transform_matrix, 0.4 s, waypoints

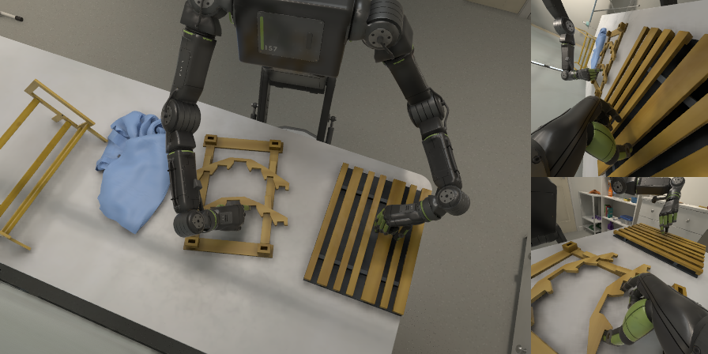R 422 -97 772, -45 -12 -89, -25 97 0, 51, tips 15 2 125, 15 92 125, 6 44 66, -10 40 59, -21 40 54. L 415 368 808, 42 -9 -90, 15 99 -3, 27, tips 15 -18 124, 16 -76 125, 6 -44 74, -10 -40 66, -22 -39 60. Base. Camera 889 120 2009, -43 -10 -90, -21 98 -1
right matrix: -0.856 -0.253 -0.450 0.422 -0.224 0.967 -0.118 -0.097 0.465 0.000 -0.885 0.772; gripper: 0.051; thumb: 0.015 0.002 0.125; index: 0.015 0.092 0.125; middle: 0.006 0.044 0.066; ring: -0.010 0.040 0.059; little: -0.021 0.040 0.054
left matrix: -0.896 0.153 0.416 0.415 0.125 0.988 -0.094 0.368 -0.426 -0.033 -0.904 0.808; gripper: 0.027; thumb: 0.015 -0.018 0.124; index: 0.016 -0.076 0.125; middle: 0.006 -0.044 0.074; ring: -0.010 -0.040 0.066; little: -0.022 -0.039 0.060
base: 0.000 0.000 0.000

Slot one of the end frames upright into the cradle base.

right matrix: -0.889 -0.225 -0.398 0.426 -0.201 0.974 -0.102 -0.097 0.411 -0.011 -0.912 0.789; gripper: 0.036; thumb: 0.015 0.021 0.125; index: 0.016 0.074 0.126; middle: 0.006 0.045 0.062; ring: -0.010 0.042 0.056; little: -0.022 0.042 0.050
left matrix: -0.896 0.153 0.416 0.415 0.125 0.988 -0.094 0.368 -0.425 -0.032 -0.904 0.808; little: -0.021 -0.039 0.060
